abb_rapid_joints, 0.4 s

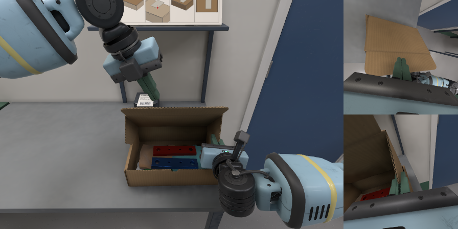R joints 100 37 -101 123 -5 -88 104, 565 -138 137, 97 -4 -25, -6 -100 -7, 3. L joints 125 25 -77 86 101 -85 62, 547 43 307, 17 -36 -92, -7 -93 36, 0. Torso joints 442. Base. Head 0 36. Camera 181 -1 510, 81 0 -59, 0 -100 0
T_ROB_R: MoveAbsJ [99.8,37.2,-100.8,123.0,-4.5,-88.3,103.8], vmax, fine, tool0;
T_ROB_R: g_MoveTo 2.6;
T_ROB_L: MoveAbsJ [125.0,24.9,-76.7,85.7,100.8,-85.3,61.9], vmax, fine, tool0;
T_ROB_L: g_MoveTo 0.0;
Set_torso [442.0];
Set_base [0.0,0.0,0.0];
Set_head [0.0,35.9];

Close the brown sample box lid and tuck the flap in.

T_ROB_R: MoveAbsJ [99.8,37.2,-100.7,122.9,-4.3,-88.0,103.9], vmax, fine, tool0;
T_ROB_R: g_MoveTo 4.2;
T_ROB_L: MoveAbsJ [124.8,25.0,-76.7,86.2,100.7,-85.1,62.2], vmax, fine, tool0;
T_ROB_L: g_MoveTo 4.9;
Set_base [0.1,0.0,0.0];
